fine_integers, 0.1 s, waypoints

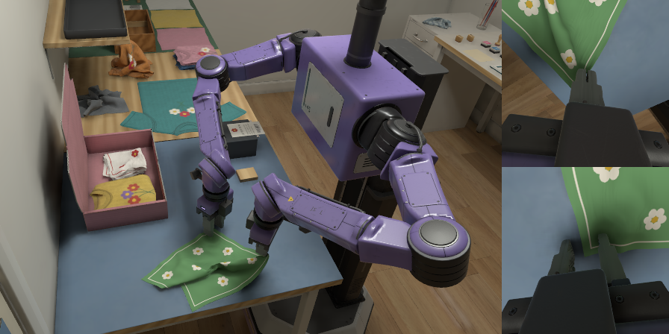R 427 70 13, 3 2 -100, 82 57 4, 34. L 343 225 79, -3 -11 -99, -66 -75 10, 1. Base. Camera 631 826 896, -28 -71 -64, -95 31 7
42662,6980,1296,14521,27659,499,3355,34324,22451,7863,28315,-10671,180,77,0,0,0

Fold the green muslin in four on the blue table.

42802,7181,981,14514,27659,617,2213,34413,22420,7847,28381,-10607,328,0,45,-1,-7
